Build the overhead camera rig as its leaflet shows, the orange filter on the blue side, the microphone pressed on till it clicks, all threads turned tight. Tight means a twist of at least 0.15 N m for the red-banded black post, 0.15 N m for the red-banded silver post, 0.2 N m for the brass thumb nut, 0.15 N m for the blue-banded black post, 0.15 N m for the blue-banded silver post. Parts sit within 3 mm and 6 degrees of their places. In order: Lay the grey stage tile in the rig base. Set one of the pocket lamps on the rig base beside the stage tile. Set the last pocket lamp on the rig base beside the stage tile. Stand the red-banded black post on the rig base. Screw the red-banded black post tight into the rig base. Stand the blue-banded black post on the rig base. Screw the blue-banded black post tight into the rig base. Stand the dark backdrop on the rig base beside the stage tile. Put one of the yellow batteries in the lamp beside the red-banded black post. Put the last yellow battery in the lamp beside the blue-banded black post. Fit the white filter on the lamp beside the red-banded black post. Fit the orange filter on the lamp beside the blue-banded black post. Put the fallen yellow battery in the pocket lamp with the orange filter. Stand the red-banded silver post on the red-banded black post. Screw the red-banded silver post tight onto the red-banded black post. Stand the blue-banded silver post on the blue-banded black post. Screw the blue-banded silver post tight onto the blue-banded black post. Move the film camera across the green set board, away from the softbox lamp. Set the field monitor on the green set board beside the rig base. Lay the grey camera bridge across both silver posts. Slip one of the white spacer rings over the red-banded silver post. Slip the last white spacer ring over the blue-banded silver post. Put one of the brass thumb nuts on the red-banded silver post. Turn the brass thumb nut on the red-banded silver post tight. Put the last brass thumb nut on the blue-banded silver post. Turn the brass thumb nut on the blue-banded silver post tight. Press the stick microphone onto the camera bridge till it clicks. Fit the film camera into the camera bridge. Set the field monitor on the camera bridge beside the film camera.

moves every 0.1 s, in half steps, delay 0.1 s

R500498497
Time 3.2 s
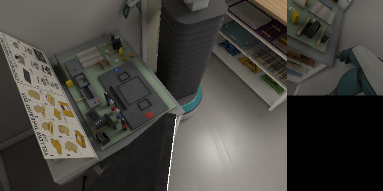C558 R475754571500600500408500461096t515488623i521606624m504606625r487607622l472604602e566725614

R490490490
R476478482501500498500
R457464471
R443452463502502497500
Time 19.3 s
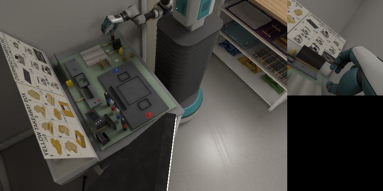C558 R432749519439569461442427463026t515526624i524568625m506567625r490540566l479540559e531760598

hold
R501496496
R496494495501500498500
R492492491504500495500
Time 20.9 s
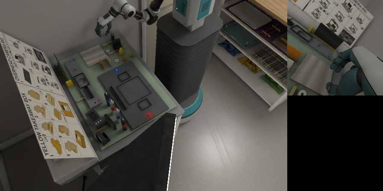C558 R427750516478596485419474448029t515524624i524569625m506569625r490540566l479540559e504762576

R501502498510500487500
hold
hold
hold
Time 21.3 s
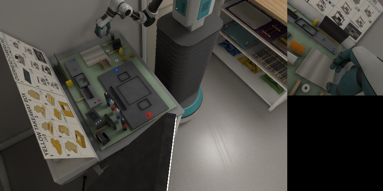C558 R427751516486599491417483446029t515524624i524569625m506569625r490540566l479540559e499762570

hold
hold
R503496500
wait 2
R487506490504500495500t500502500i500499500m500499500
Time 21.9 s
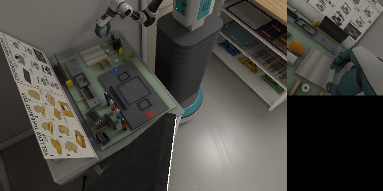C558 R427751516486599491417483446029t515524624i524569625m506569625r490540566l479540559e499762571

R469514477507500490500t501505499i500498499m500497499
R447524463508500486500t500501500i501500500m500499500
R436530455510500483500t500507499i500497500m500497499r500500499l500500499
R429534452513500482500t501514497i499493499m499494498r500500497l500500497
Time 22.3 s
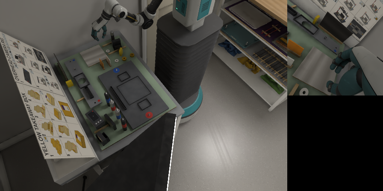C558 R420755512493600495416492446025t515527624i524568625m506567625r490540566l479540559e495760563

R427534448514500481500t500498500i500501500m500501500r500500501l500499501
R425536450514500481500t500493502i500503501l500500501
R425536450513500480500m500504502l500500502
R429534452513500482500m500501501
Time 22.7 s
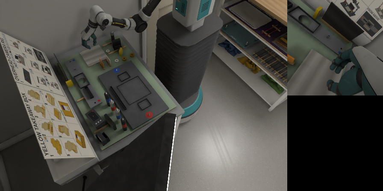C558 R405763502508600505417509446024t515528624i524567625m506567625r490540566l479539559e485753545

R433532456512502484500
R443526463510502487500
R457520471507500490500
R476510482
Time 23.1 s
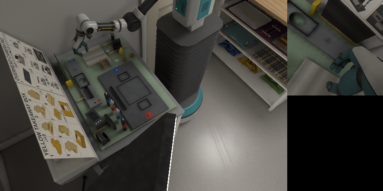C558 R393770494520597513418524447026t515526625i524567626m506567625r490540566l478539560e474739532

R492502494
hold
hold
R503496500500500500500
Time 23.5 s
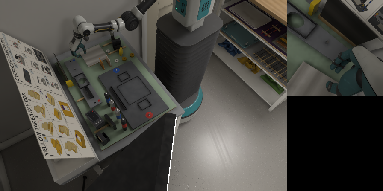C558 R391771492521597514419525447026t515526625i524567626m506567625r490540566l478539560e471734530

hold
hold
R503520500
R503544500
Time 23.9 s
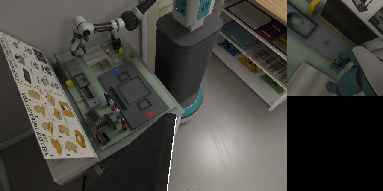C558 R391771492521597514419525447026t515526625i524567626m506567625r490540566l478539560e471734529

R504558501
R504546501
R509526504
R514506508
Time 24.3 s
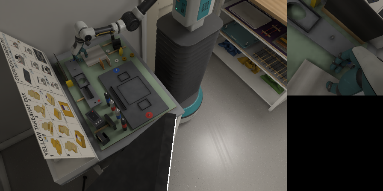C558 R391782492521597514419525447026t515526625i524567626m506567625r490540566l478539560e472736530

R517496510
R520498510
R518498509
R519498511
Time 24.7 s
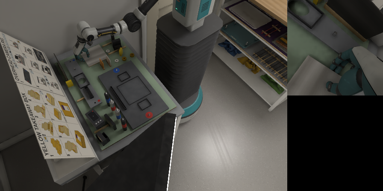C558 R394782494521597514419525447026t515526625i524568626m506568625r490540566l478539560e475739532

R519498511
R517498510
R512500507
Ri500498499
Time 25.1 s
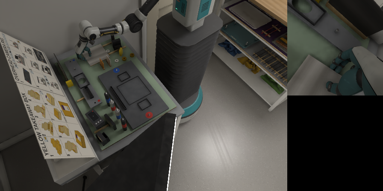C558 R396782496520597513419524447028t515526625i524569626m506569626r490540566l478539560e477743534

Rm500497499
Ri500496499
Rm500496499
Ri500495499
hold
Rm500495499
R508496503i499494499
R508494503
R508492503m499494499
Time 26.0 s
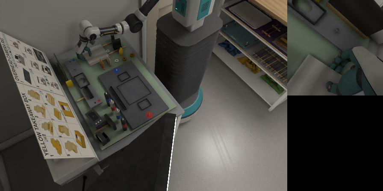C558 R396782496520597513419524447028t515526625i524569625m507569626r490540566l478539560e477743535

R508488503i499493499m499493498
R508484503
R508482503i499492498
R509478504i499491498m500492498
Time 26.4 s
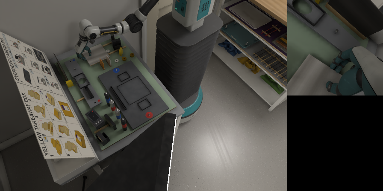C558 R397780496520597513419524447029t515526625i524570626m506570626r490540566l478539560e477743535

R509474504m500492497
R511472506498500503500m500492497
R514470508496500509500i499491498m500492497
R519470511492500514500
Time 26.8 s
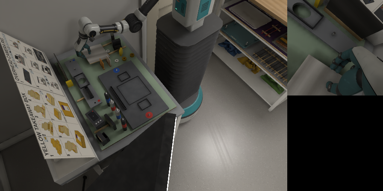C558 R397775496519597512418523447027t515526625i524568626m506568625r490540566l478539560e477743535

R520468513491500516500
R522466514490500517500m500492498
R525466516490500517500
R531466518487500518500
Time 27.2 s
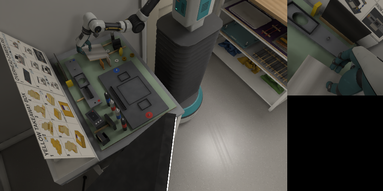C558 R399769497508600505416509446026t515526625i524567625m507568625r490540566l478539560e481749540

R535468521487500518500
R538470523489500519500
R539472524489500519500m499492498
R541476525487500520500i499493498
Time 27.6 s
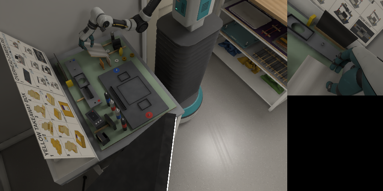C558 R403761500493600495416492446026t515526625i524567625m507568625r490540566l478539560e487755548

R543480527487500520500
R544484528489500519500
R546488529487500518500
R545492531487500518500i499494499
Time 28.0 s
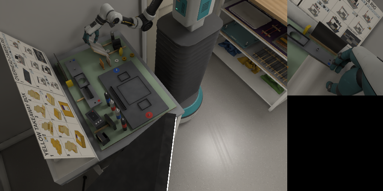C558 R410755504477596486419473448026t515526625i524566625m506568625r490540566l478539560e495760558

R545496531489500519500m500491498
R546500529489500519500i500495499
R546504529489500519500
R546506529488500516500
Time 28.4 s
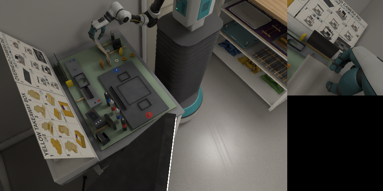C558 R417751510462589476425455451026t515526625i524566625m507568626r490540566l478539560e506764572

R543510527489500514500i499496498m499490497
R537512525489502514500
R533514522492502514500i499498499
R527516520493502512500i500499500
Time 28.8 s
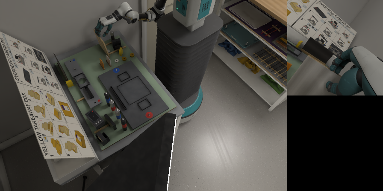C558 R425749515451581468432441456024t515526625i523564624m506566625r490540566l478539560e518764586

R522516517494500508500i500500501m499493499
R519514514496500505500i500501501m499494499
R519510511i500501501
R514506508i500502500
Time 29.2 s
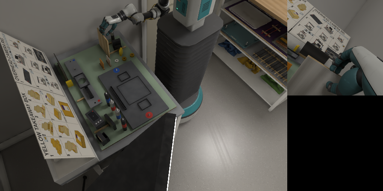C558 R431750518444574464438433459024t515526625i523564625m506566625r490540566l478539560e526761595

R508500503501500498500i500502500
R500498500495500506500m500496499
R497498498490500513500m501498500
R498500496492500511500m501501500
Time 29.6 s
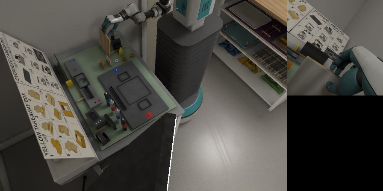C558 R433749520443573463439432460023t515526625i523566625m505561624r490540566l478539560e528759599

Rm501503501
Ri500501500m500505501
Rm500505501
hold
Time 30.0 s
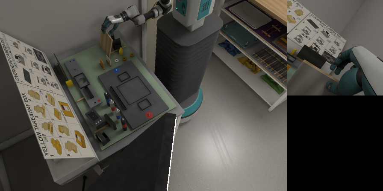C558 R432750520439569460442427463024t515526625i523567625m506564625r490540566l478539560e530759600

hold
hold
R499498494
hold
hold
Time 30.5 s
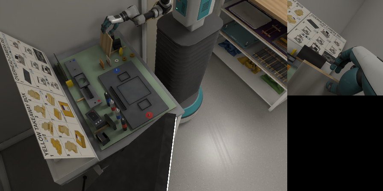C558 R432750520439569460442427463026t515526625i523567625m506567625r490540566l478539560e530759599

hold
hold
R496496495502502497500
R492494491504502495500
R491490488505500494500
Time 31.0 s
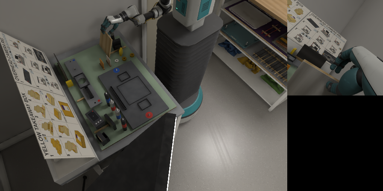C558 R431749519440570461441428463026t515526625i523567625m506567625r490540566l478539560e530760598

R491492488506498492500t500498499i500502500m500502500
R488492489510500487500
R488494489511500481500t500499500
R488494489516500475500
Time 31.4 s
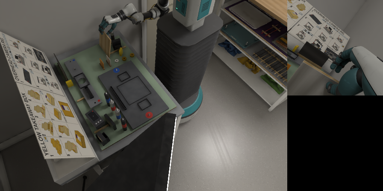C558 R429749518445576465436435459030t515524624i523569625m506569625r490540566l478539560e525761594

R488498489519500471500
R488500489521500468500
R493504490522500467500
R496504492522498467500
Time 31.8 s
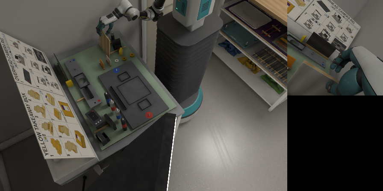C558 R427749516462589475425455452030t515524625i523569625m506569625r490540566l478539560e514763586

R496506495522500467500
R497506498520500470500
R498506496515500476500
R501502498510500487500
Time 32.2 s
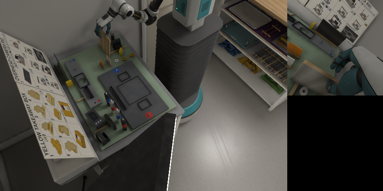C558 R427752516482598488418479447030t515524625i523569625m506569625r490540566l478539560e502762575

hold
hold
R503496500500500500500
hold
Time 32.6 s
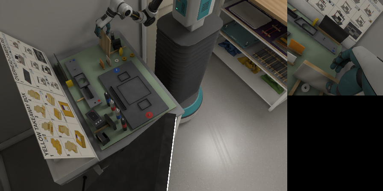C558 R427752516486599491417483446030t515524625i523569625m506569625r490540566l478539560e499761571

hold
R502498497
Rt500503500i500499500m500498500
Rt500506500i500496500m500495500
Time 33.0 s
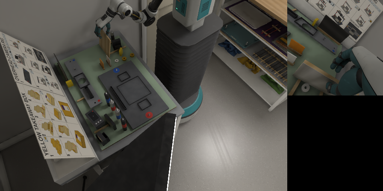C558 R427752516486599491417484446030t515525625i523569625m506569625r490540566l478539560e499761571

R501496498
Rt500505500i500496500m500495500
Rt500505500i500496500m500495500
Rt500505500i500496500m500495500
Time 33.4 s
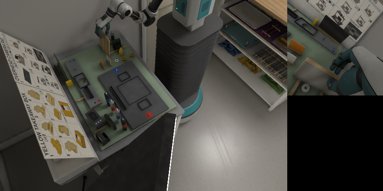C558 R427752516486599491417483446018t515531625i523565625m506563625r490540566l478539560e499761571

Rt500505500i500496500m500495500
Rt500505500i500496500m500495500
Rt500505500i500496500m500495500
Rt500501500i500496500m500499500
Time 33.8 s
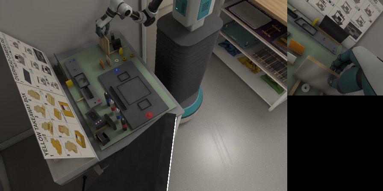C558 R427752516486599491417483446007t515536625i523560625m507557626r490540566l478539560e499761571

Ri500496500
Ri500495500m500500499
Rt500505499i500499500m500498499
Rt501513496i499498498m499495498r500500498l501500498
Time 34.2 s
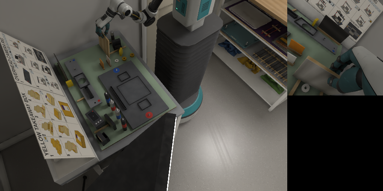C558 R427752516486599491417483446006t515536625i524556626m507557625r490540566l478539560e499761571

Rt501518494i499495497m499492497r500500497
Rt502519493i498492497m499491496r500500497l501500497
Rr500500497
Rt501517493r500500497l500500497
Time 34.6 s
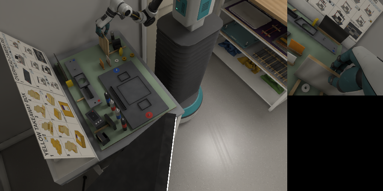C558 R427752516486599491417484446003t515539625i523557625m506556625r490540563l479539557e499761571

Rr500500497
Rm500491496r500500497l500500498
Rr500500497l500501498
hold
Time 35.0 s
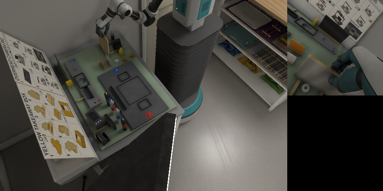C558 R427752516486599491417483446003t515539624i523557625m506556625r491540560l479539554e499761571

Rt501517494r500501498l500501498
hold
R504496501
Ri499492497r499501499l500501499
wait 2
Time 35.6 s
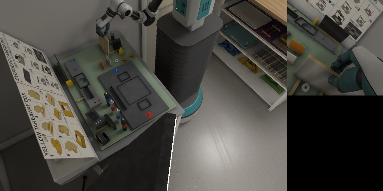C558 R427752516486599491417484446003t515538625i523557625m507556625r490541557l478541552e499761572

R503474500r500501499
R501448498
R495420496504496498500
R490414497506492495500
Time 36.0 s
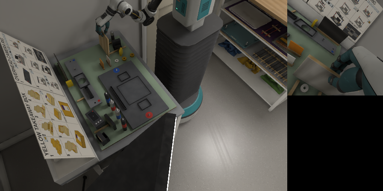C558 R427748516486599491417483446003t515538625i523556625m507556625r490542556l478542551e496760571

R482430497508488493500
R480458497506486492500
R487480498505490494500
R497490498
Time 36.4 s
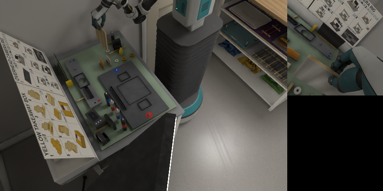C558 R424735516491599494421489440003t515538625i523556625m507556625r490542556l478542551e482752568

hold
hold
hold
R503490500
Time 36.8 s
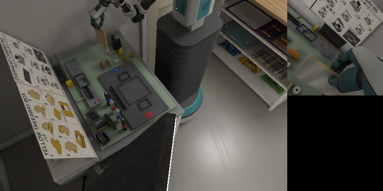C558 R423734516493600495422491438003t515538625i523556625m507556625r490542556l478542551e480751568

R503476500e499480504
R503458500e503462502
R504446498e506450502
R504454498e509454504
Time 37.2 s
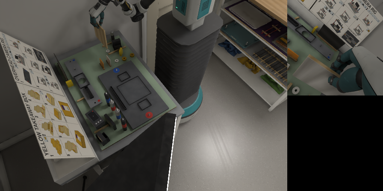C558 R423730516492600495422491439003t515538625i523556625m507556625r490542556l478542551e480747567

R502472497e509468504
hold
hold
hold
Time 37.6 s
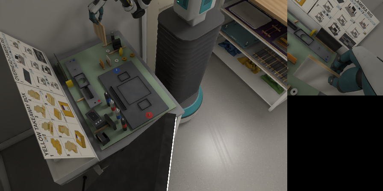C558 R423724516492600495422491439003t515538625i523556625m507556625r490542556l478542551e481740567

hold
hold
hold
B499501503
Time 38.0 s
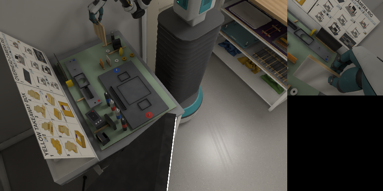C558 R423725516493600495422491439003t515538625i523556625m507556625r490542556l478542551e481741567

B497503511
B494506522
B491509532
B488511542
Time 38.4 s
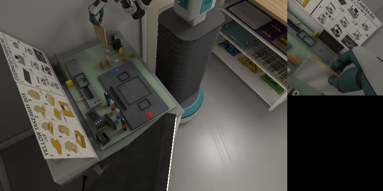C558 R424725512493600495423491436003t515538625i523556625m507556625r490542556l478542551e482741564

R506494499 B486513551
B483515560
B481518567
B479519573
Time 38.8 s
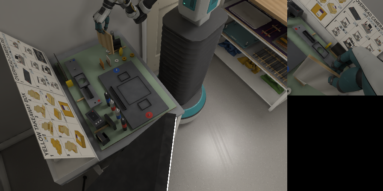C558 R436725492493600494433491426003t515538625i523556625m507556625r490542556l478542551e485741552

B478520578
B477521582
B476522585
B475522586
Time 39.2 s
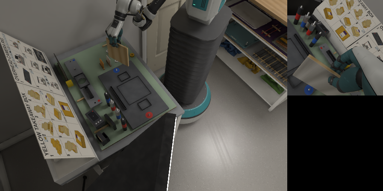C558 R459725465495600493451491413003t515538625i523556625m507556625r490542556l478542551e494741534

Rt501516494m499490495r500501500 B475522586
B476521584
B477520581
B478519576
